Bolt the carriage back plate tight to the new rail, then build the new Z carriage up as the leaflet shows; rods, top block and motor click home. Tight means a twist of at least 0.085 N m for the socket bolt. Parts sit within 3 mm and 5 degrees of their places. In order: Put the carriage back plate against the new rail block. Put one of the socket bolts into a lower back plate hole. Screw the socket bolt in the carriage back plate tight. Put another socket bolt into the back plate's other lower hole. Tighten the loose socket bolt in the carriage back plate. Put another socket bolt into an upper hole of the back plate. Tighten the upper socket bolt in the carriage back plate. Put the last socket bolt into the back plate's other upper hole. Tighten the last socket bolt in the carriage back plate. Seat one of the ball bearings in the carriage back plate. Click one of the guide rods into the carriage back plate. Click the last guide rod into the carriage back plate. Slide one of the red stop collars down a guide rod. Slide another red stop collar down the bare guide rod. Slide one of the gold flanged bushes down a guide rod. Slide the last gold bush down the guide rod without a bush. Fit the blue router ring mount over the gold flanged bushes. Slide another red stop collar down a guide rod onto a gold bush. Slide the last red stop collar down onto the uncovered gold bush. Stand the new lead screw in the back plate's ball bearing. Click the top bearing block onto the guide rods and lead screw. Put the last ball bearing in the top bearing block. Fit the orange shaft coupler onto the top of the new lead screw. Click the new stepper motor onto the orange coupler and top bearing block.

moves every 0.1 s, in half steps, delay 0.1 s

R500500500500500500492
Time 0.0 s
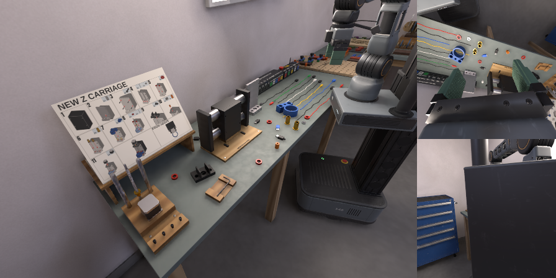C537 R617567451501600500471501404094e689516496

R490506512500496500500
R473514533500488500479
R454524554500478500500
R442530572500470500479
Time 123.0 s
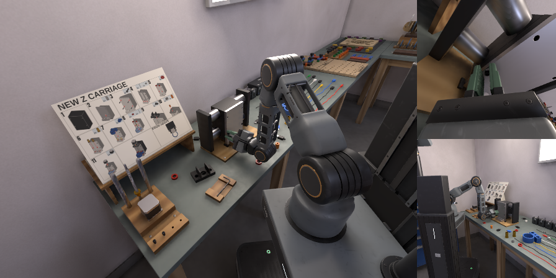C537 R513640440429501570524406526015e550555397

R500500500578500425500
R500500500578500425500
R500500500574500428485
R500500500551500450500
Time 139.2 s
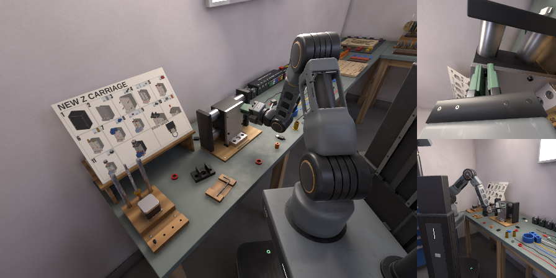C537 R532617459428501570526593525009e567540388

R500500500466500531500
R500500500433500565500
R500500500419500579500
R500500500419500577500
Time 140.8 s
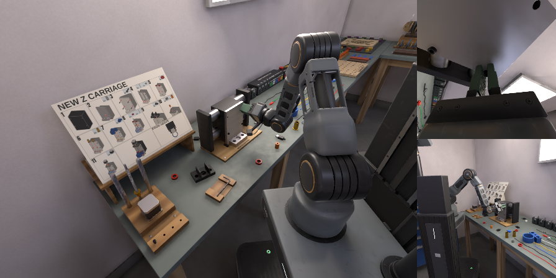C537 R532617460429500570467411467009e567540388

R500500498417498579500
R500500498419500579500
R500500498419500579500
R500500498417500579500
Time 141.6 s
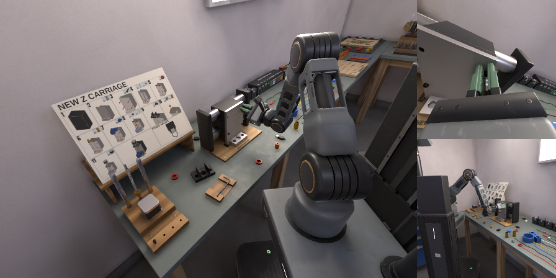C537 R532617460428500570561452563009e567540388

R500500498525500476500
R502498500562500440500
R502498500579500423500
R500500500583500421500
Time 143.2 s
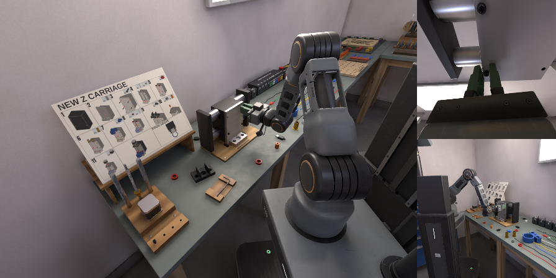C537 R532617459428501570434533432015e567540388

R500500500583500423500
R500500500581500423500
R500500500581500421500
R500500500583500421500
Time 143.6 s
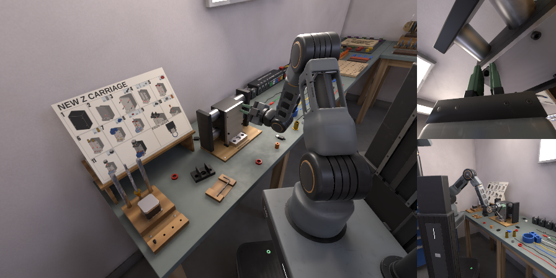C537 R532617459428501570473592471015e567540388

R500500500583500421500
R500500500578500425485
R500500500553500449500
R500500500527500476500
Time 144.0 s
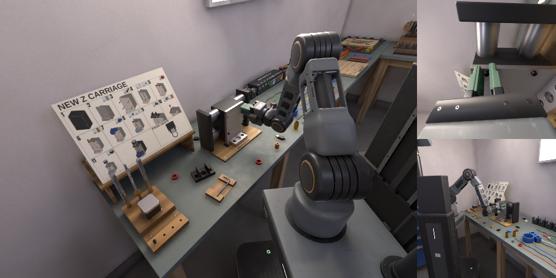C537 R532617459428501570522595522015e567540388

R500500500509500493500
hold
hold
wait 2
R500500500466500531500
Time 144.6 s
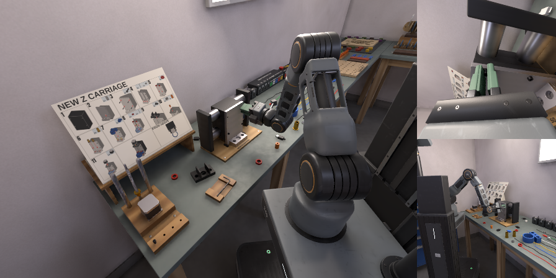C537 R532617459428500570525593525008e567540388

R500500500433500563500
R500500500419500577500
R500500500419500577500
R500500500417500577500
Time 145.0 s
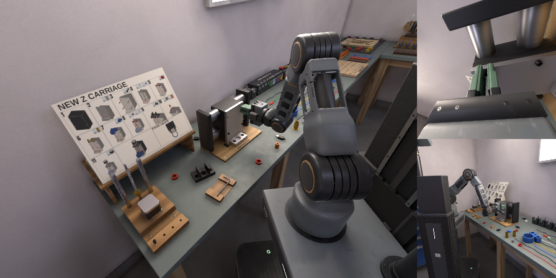C537 R532617459428500570482597481008e567540388

R500500500417500579500
R500500500417500579500
R500500500417500577500
R500500500417500577500
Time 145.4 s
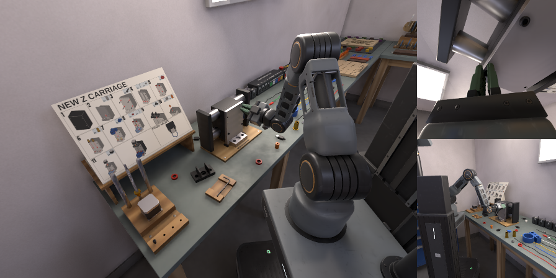C537 R532617459429500570441555440008e567540388

R500500500417500579500
R500500500419500579500
R500500500419500579500
R500500500417500579500
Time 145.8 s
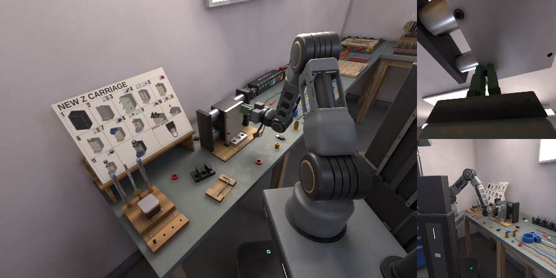C537 R532617459429501570432475431008e567540388

R500500500417500579500
R500500500419500579500
R500500500419500579500
R500500498417500579500
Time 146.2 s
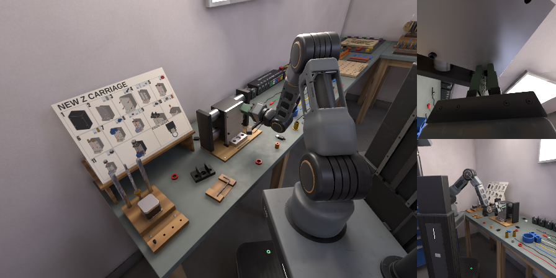C537 R532617459429500570467411467008e567540388

R500500498417500579500
R500500498419498579500
R500500498419498579500
R500500498417500579500
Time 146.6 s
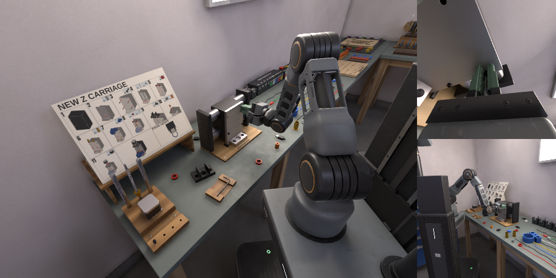C537 R532617459429500570524406524008e567540388

R500500498422500573510
R500500498447498551506
R500500498479498519500
R502500500525500476500
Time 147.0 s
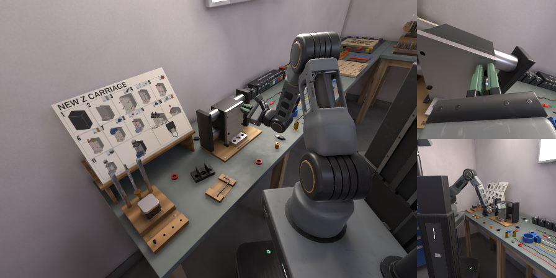C537 R532617459428500570561452563013e567540388

R500498502562500440500
R500500500580500425500
R500500500583500423500
R500500500583500421500
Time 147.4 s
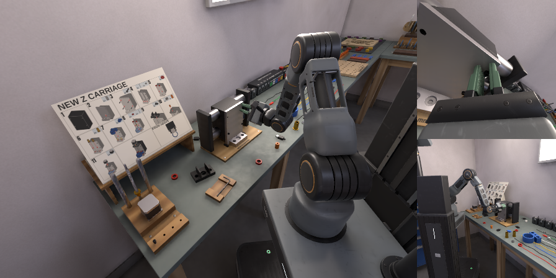C537 R532617459428500570539417540014e567540388

R500500500581500421500
R500500500581500421500
R500500500583500421500
R500498500583500421500
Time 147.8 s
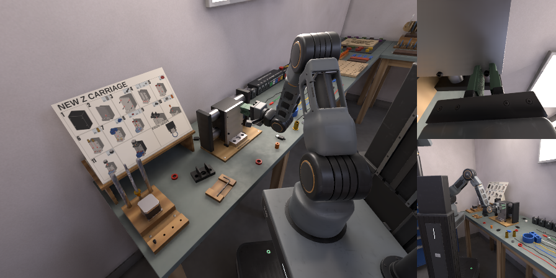C537 R532617459428501570476406476014e567540388

R500500500583500423500
R500500500583500423500
R500500500583500421500
R500500500583500421500
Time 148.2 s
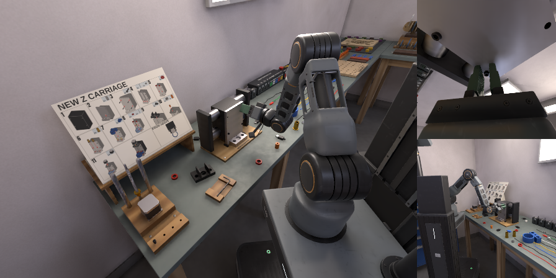C537 R532617459428500570436462434014e567540388

R500500500581500421500
R500500500581502421500
R500498500583500421500
R500500500583500421500
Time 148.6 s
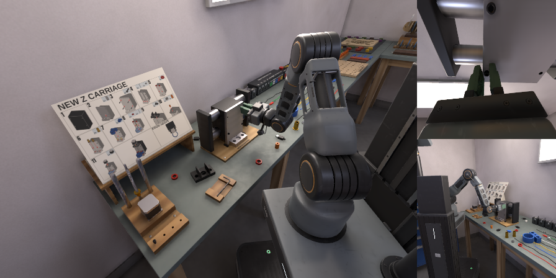C537 R532617459429501570434533432014e567540388

R500500500583500423500
R500500498581500423500
R500500500581500421500
R500500500583500421500
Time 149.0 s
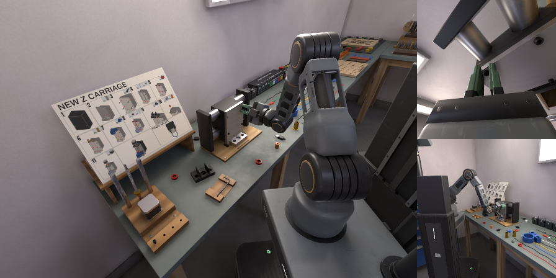C537 R532617459428500570473592472014e567540388

R500500500578500425486
R500500500553500449500
R500500500527500476500
R500500500509500493500
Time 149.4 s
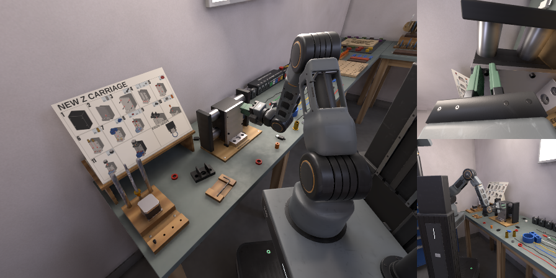C537 R532617459428501570522595522014e567540388

hold
hold
hold
hold
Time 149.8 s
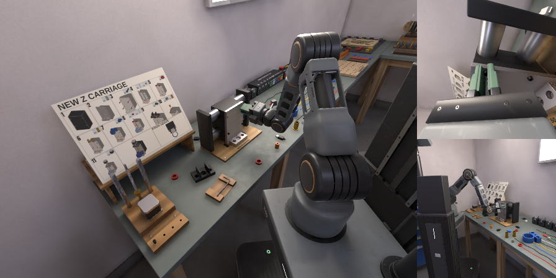C537 R532617459428500570525593525009e567540388

R500500500466500531500
R500500500433500563500
R500500500419500577500
R500500500419500577500
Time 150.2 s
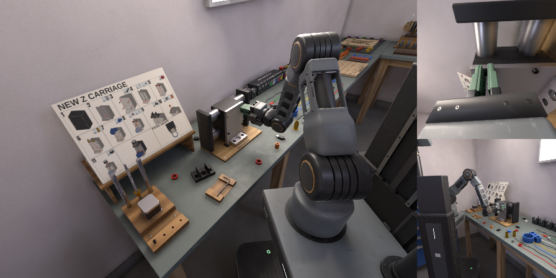C537 R532617459428500570496600496009e567540388

R500500500417500577500
R500500500417500579500
R500500500417500579500
R500500500417500577500
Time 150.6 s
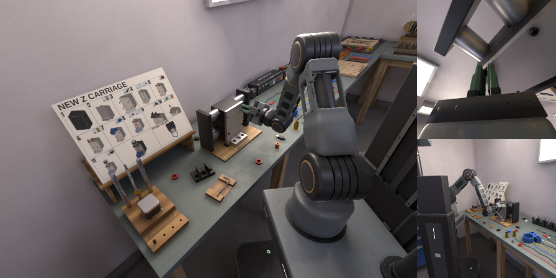C537 R532617459429500570446563444009e567540388

R500500500417500577500
R500500500419500579500
R500500500419500579500
R500500500417500579500
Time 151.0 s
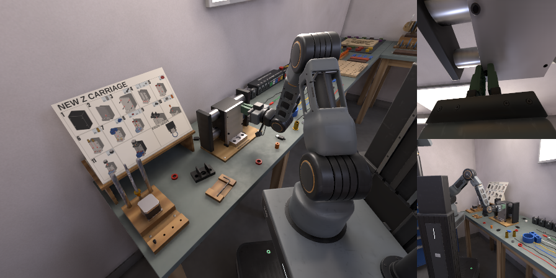C537 R532617459429500570430495429009e567540388

R500500500417500579500
R500500498419500579500
R500500498419500579500
R500500498417498579500
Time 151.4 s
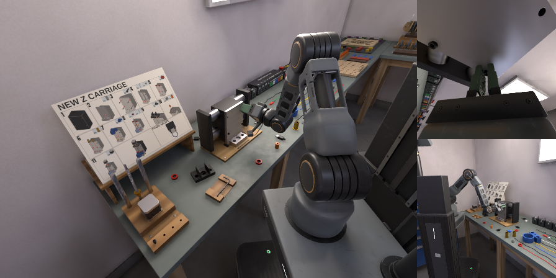C537 R532617459429500570455423455009e567540388

R500500498417498579500
R500500498419500577500
R500500498419500577500
R500500498417500579500
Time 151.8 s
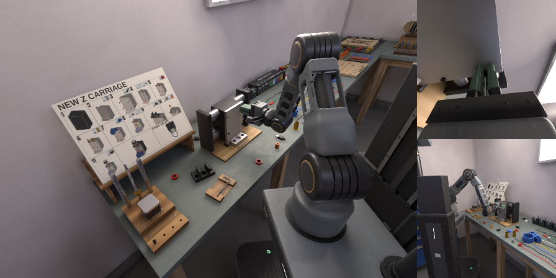C537 R532617459429500570509401510009e567540388

R500500498417500579500
R500500498422500575510
R500500498447500551506
hold
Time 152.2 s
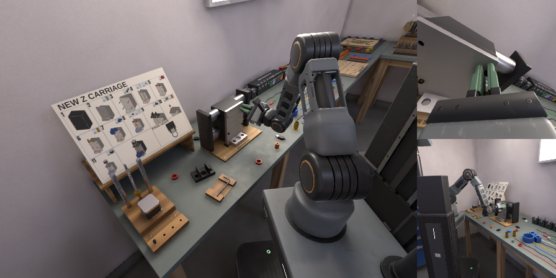C537 R532617459429500570560448561009e567540388

R500500498525500476500
R500498500562500440500
R500500500579500423500
R500500500581500421500
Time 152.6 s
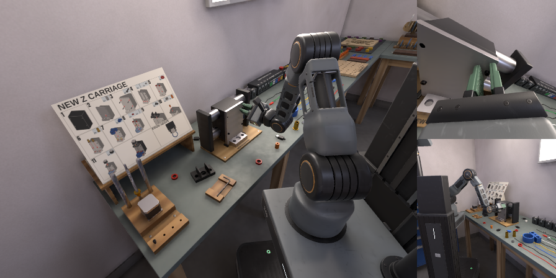C537 R532617459429501570545423546015e567540388

R500500500583500421500
R500500500583498421500
R500500500581500421500
R500500502581500421500
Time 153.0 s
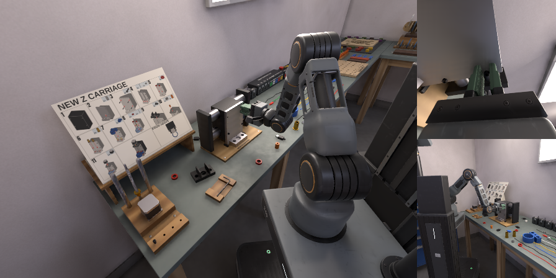C537 R532617459428501570490401490015e567540388

R500500500583500421500
R500500500583500421500
R500500500581500423500
R500498500581500421500
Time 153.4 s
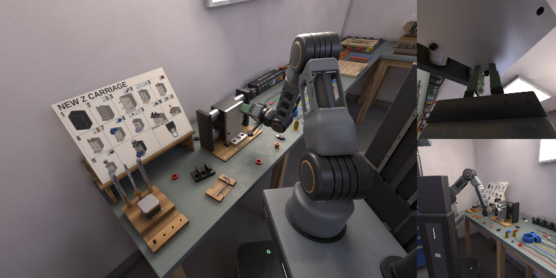C537 R532617459429501570446435446015e567540388

R500500500583500421500
R500500500583500421500
R500500500583500421500
R500498500581500421500
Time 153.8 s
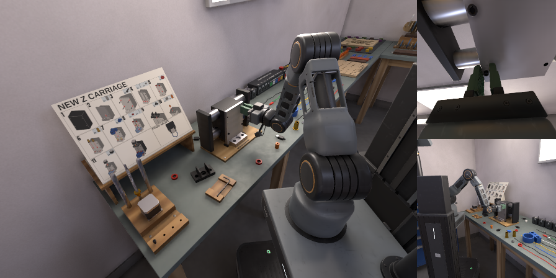C537 R532617459429500570431513429015e567540388

R500500500581500421500
R500500500583500421500
R500500500583500421500
R500500500581500423500
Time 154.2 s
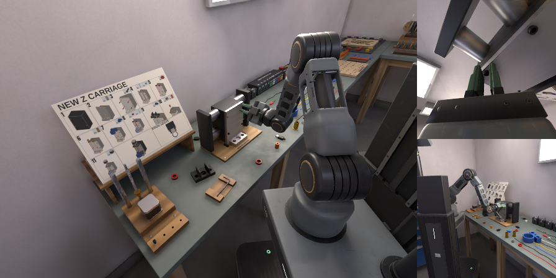C537 R532617459429501570460582459015e567540388

R500500500581500423500
R500500500578500425485
R500500500555500447500
R500500498526500474500
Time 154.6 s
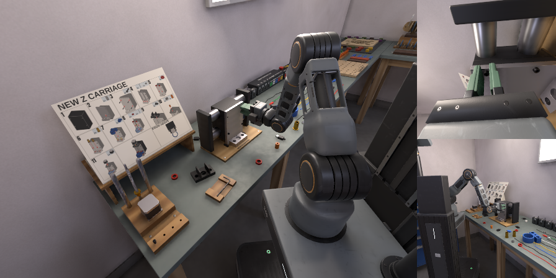C537 R532617459429501570519596519015e567540388

hold
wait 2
R500500500500500500500
hold
hold
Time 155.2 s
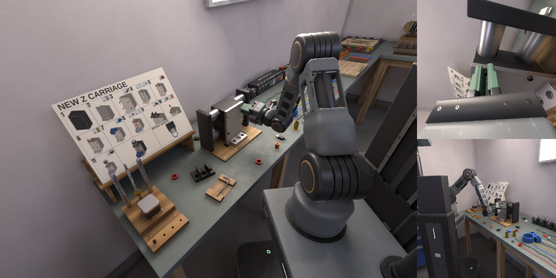C537 R532617459429501570526593525009e567540388

R500500500467500533500
R500500500433500565500
R500500500419500577500
R500500500419500577500
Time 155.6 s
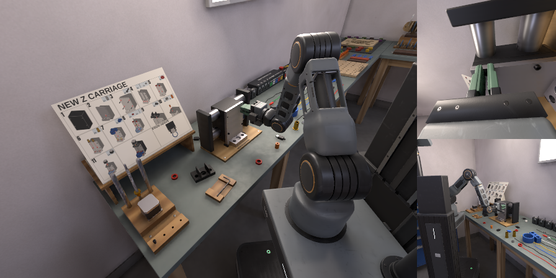C537 R532617459429500570489599488009e567540388

R500500500417500579500
R500500500417500579500
R500500498419500577500
R500500498419500577500
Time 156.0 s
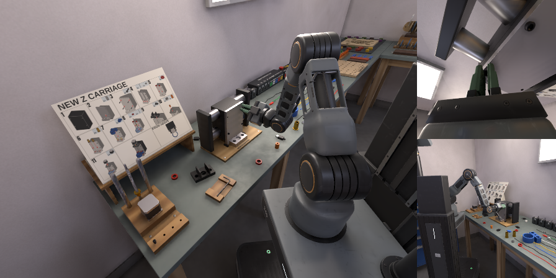C537 R532617459429500570441555440009e567540388

R500500498417500579500
R500500498417498579500
R500500498417498579500
R500500498417500579500
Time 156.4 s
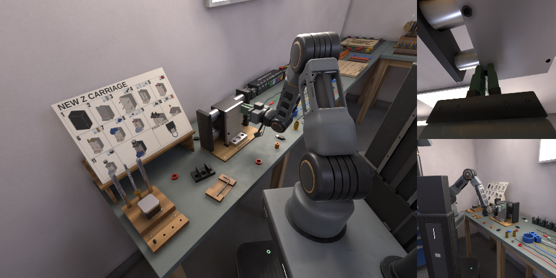C537 R532617459429500570432475431009e567540388

R500500498417500579500
R500500498419500577500
R500500498419500577500
R500500498417500579500
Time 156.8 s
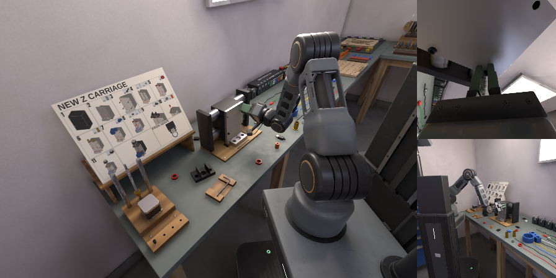C537 R532617459429501570467412467009e567540388

R500500498417498579500
R500500498417498579500
R500500498419500579500
R500500498419500579500
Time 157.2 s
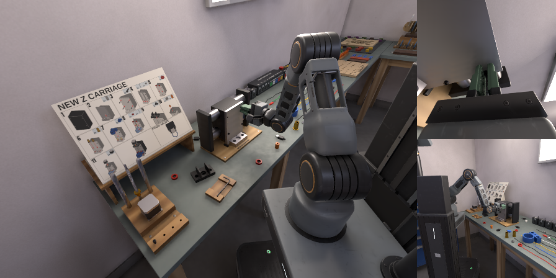C537 R532617460429500570524406525009e567540388

R500500498417500579500
R500500498422500575510
R500500498447500551506
hold
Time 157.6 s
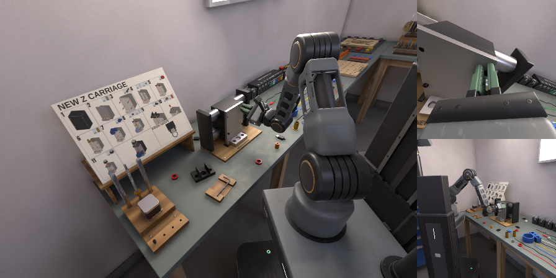C537 R532617460429500570561452562009e567540388

R500500498525500476500
R500500498562500440500
R500500498579500423500
R502498500583500421500
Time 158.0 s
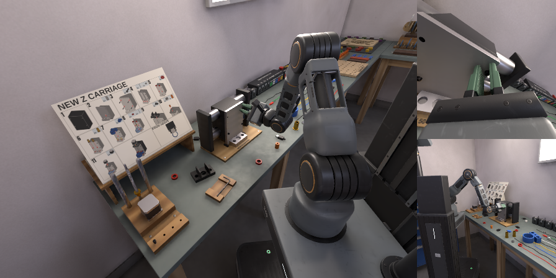C537 R532617459429500570539417540015e567540388

R500500500583500421500
R500500500583500421500
R500500500583500421500
R500500500581500421500
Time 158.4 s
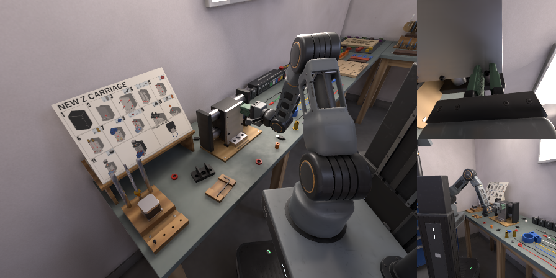C537 R532617459429500570490401490015e567540388

R500500500581500421500
R500500500583500421500
R500500502583500421500
R500500500583500421500
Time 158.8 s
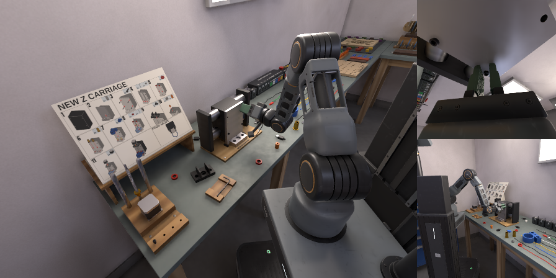C537 R532617459428500570442444441015e567540388

R500498500581500421500
R500498500581500421500
R500500500583500421500
R500502500583500423500
